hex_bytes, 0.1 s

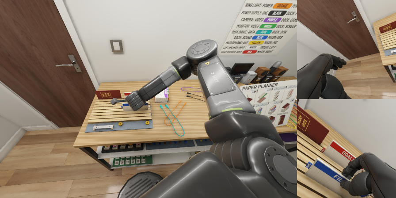R -76 482 433, -1 98 19, -8 -19 98, 0, tips 15 41 124, 23 55 125, 7 54 125, -9 40 60, -21 39 54. L -428 104 -20, 0 100 0, 50 0 -87, 96, tips 15 12 123, 21 -106 124, 4 -106 125, -13 -107 122, -28 -104 102. Base. Head -30 44. Camera 580, 1 71 70, 100 -2 0

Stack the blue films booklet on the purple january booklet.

807831736800800800FFF80080080080080080080080080080180B7ED7FC80A7F3800800800800800800000800800800800800800800800800800800800800800800800800800800800
